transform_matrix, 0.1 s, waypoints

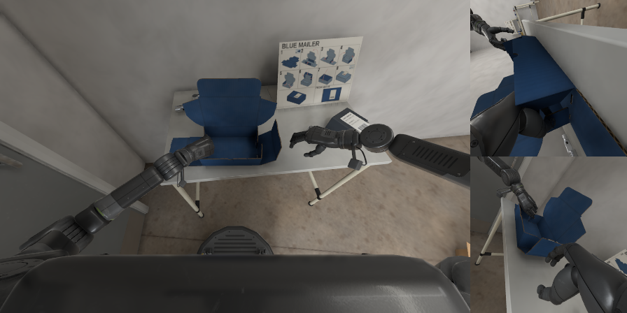R 430 -254 93, 16 24 -96, 52 80 29, 49, tips 16 18 124, 23 82 125, 6 81 125, -10 40 65, -22 39 59. L 507 127 48, 90 10 -41, -9 100 3, 0, tips 15 -40 124, 17 -52 125, 7 -45 62, -10 -43 56, -22 -41 51. Base. Head 0 55. Camera 81 -2 588, 54 0 -84, 0 -100 0
right matrix: -0.841 0.516 0.162 0.430 0.541 0.805 0.245 -0.254 -0.004 0.293 -0.956 0.093; gripper: 0.049; thumb: 0.016 0.018 0.124; index: 0.023 0.082 0.125; middle: 0.006 0.081 0.125; ring: -0.010 0.040 0.065; little: -0.022 0.039 0.059
left matrix: -0.415 -0.094 0.905 0.507 -0.016 0.995 0.096 0.127 -0.910 0.025 -0.415 0.048; gripper: 0.000; thumb: 0.015 -0.040 0.124; index: 0.017 -0.052 0.125; middle: 0.007 -0.045 0.062; ring: -0.010 -0.043 0.056; little: -0.022 -0.041 0.051
base: 0.000 0.000 0.000
head: -0.001 0.959

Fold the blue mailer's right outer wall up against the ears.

right matrix: -0.834 0.505 0.223 0.440 0.552 0.763 0.336 -0.239 0.000 0.403 -0.915 0.088; gripper: 0.060; thumb: 0.015 0.009 0.124; index: 0.023 0.084 0.125; middle: 0.006 0.084 0.125; ring: -0.010 0.040 0.067; little: -0.021 0.039 0.058
left matrix: -0.416 -0.092 0.905 0.507 -0.009 0.995 0.097 0.129 -0.909 0.032 -0.415 0.041; thumb: 0.019 -0.060 0.116; index: 0.021 -0.033 0.116; middle: 0.007 -0.045 0.063; little: -0.021 -0.041 0.052
head: -0.003 0.955
